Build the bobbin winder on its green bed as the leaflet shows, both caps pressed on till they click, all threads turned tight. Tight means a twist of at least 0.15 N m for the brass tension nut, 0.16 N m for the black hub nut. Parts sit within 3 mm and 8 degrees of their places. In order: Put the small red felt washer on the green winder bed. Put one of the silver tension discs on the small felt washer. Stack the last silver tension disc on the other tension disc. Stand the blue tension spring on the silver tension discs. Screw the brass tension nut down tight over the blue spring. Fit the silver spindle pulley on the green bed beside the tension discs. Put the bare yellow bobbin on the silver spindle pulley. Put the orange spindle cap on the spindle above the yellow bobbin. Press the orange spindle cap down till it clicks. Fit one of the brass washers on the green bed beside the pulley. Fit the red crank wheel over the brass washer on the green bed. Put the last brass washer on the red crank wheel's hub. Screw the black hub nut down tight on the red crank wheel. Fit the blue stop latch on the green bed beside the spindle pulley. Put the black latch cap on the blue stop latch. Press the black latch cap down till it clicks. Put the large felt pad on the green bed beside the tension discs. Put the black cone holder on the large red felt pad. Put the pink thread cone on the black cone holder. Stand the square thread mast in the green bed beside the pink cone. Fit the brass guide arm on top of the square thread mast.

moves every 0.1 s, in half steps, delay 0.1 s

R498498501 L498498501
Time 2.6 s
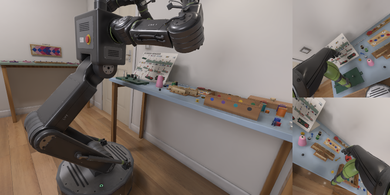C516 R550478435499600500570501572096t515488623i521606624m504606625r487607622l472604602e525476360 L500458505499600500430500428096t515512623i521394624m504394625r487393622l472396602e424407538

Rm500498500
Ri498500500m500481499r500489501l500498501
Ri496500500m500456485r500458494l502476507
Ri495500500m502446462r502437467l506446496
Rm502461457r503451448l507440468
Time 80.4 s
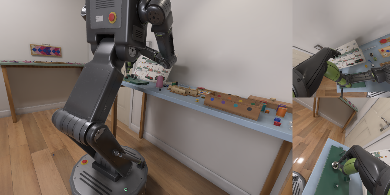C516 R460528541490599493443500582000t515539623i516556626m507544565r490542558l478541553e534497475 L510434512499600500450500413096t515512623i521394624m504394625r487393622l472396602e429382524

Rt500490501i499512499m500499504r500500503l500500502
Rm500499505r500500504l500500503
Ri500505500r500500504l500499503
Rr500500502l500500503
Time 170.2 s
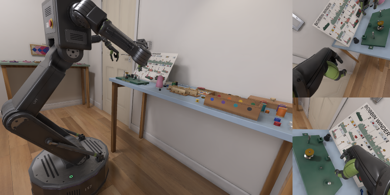C516 R490521538499600501516499599025t515519624i515574625m506544573r490541565l479539559e491493440 L420509602500600501401500489013t515473624i515433625m506456574r490459566l479460560e325477581

R612492446500484500500t500508499i500492499m500500499r499500500l500500499
R609492439500484500500t500499500i499500500m500500501r500500501l500500501
R604498432500486500500t500508499i500492499m500500499r500500499l500500499
R596504428499486498500t500496501i500504501m500500501r500500501l500500501
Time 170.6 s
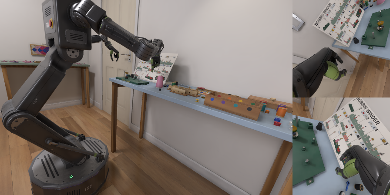C516 R515520528498600501504499600015t515525624i515568625m506543573r490540566l479539559e495487433 L420509602500600501401500489013t515473624i515433625m506456574r490459566l479460560e325477581

R583512430499486498500
R567522436499488498500
R550534449499492498500
R533542464499494498500
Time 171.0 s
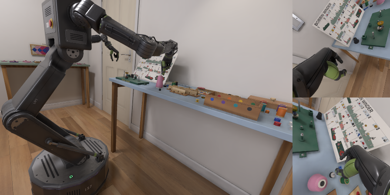C516 R534523514498600501494499600020t515522625i516571626m506543574r490540566l478539560e496484429 L420509602500600501401500489013t515473624i515433625m506456574r490459566l479460560e325477581

R516540481500494500500
R504532492
R499520498
R497508500499500498500
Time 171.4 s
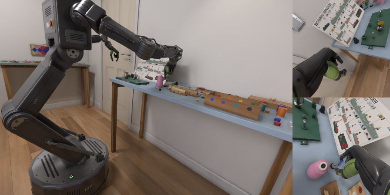C516 R539532509498600501490499599021t515522625i516572626m506543574r490540566l478539560e495486429 L420509602500600501401500489013t515473624i515433625m506456574r490459566l479460560e325477581

hold
hold
hold
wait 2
R496496501
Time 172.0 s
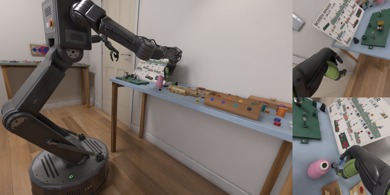C516 R539533509498600501490499599021t515522625i516572626m506543574r490540566l478539560e495486429 L420509602500600501401500489013t515473624i515433625m506456574r490459566l479460560e325477581

hold
hold
hold
R499510498
R499522498
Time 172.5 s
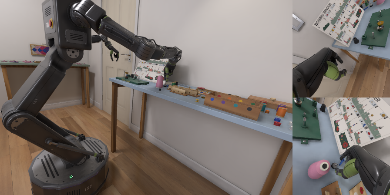C516 R539533509498600501490499600021t515522625i516572626m506543574r490540566l478539560e495486429 L420509602500600501401500489013t515473624i515433625m506456574r490459566l479460560e325477581

R497530500
R499532498
R498528497
R499520498
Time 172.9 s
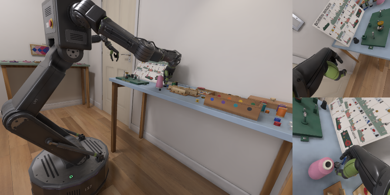C516 R539539509498600501490499599021t515522625i516572626m506543574r490540566l478539560e494489430 L420509602500600501401500489013t515473624i515433625m506456574r490459566l479460560e325477581

R497512500
R497508500
hold
hold
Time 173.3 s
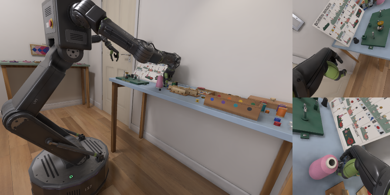C516 R539543509498600501490499600021t515522625i516572626m506543574r490540566l478539560e493490431 L420509602500600501401500489013t515473624i515433625m506456574r490459566l479460560e325477581

hold
Rt500507500i500495500
hold
R498498497t500506500i500495500
Rt500505500i500495500
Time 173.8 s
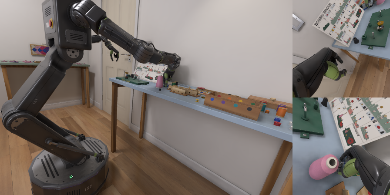C516 R539543509498600501490499600014t515526625i516568626m506543574r490540566l478539560e493490431 L420509602500600501401500489013t515473624i515433625m506456574r490459566l479460560e325477581

Rt500505500i500495500
R499496498t500501499i500498499
Rt500506498i500493498m500500499r500500499l501500499
Rt500511497i501489497m500500497r500500497l501500497
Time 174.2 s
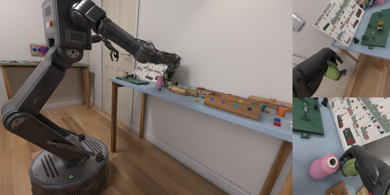C516 R539543509498600501490499600011t515529625i516566626m506543574r490540566l478539560e493490431 L420509602500600501401500489013t515473624i515433625m506456574r490459566l479460560e325477581

Rt501513496i502487496
Rm500500497r500500497l501500497
Rt502514496i502487496m500500497r500500497l501500497
Rm500500497r500500497
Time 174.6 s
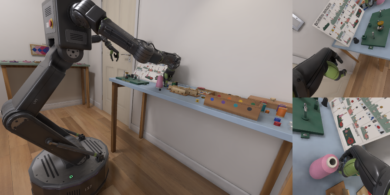C516 R539543509498600501490499600009t515530624i516564625m506544571r490540563l479539556e493490431 L420509602500600501401500489013t515473624i515433625m506456574r490459566l479460560e325477581

Rt501511497i501490497m500500497r500500497l500500498
Rt501507498i500494498m500500497r500500497l500500498
Rt501506499i500495499m500500497r500501498l500501498
R499490498m500501498l500501499
